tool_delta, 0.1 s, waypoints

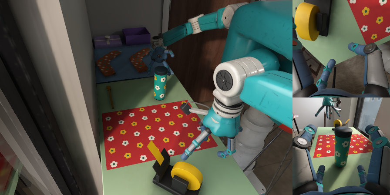R 66 404 758, 2 4 -100, -75 66 1, 120, tips 0 -67 123, 66 0 124, 0 66 124, -66 0 124. L 180 405 312, 0 100 1, -47 -1 88, 41, tips 0 27 123, 96 0 108, 0 -27 123, -96 0 108. Camera 528, 0 62 79, 100 -1 0

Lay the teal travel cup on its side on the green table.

R477523500496506507500t500499500i501500500m500501500r499500500 L500500500500499502501t500500500i500500500m500499499r500500500
